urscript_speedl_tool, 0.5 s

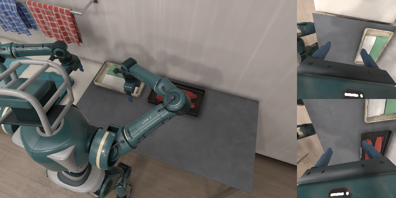R -106 857 619, -1 100 3, 24 -3 97, 94. L -438 852 736, 4 100 2, 43 -4 90, 93. Base. Camera 1122, -2 83 56, 100 3 0

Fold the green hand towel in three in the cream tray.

speedl(in_tool([-0.022, -0.084, -0.027, 0.03, -0.02, -0.07]), a=5) # right
rq_move(24) # right
speedl(in_tool([-0.003, -0.081, -0.024, 0.05, 0.02, 0.05]), a=5) # left
rq_move(22) # left
set_base([0.000, 0.000, 0.000])
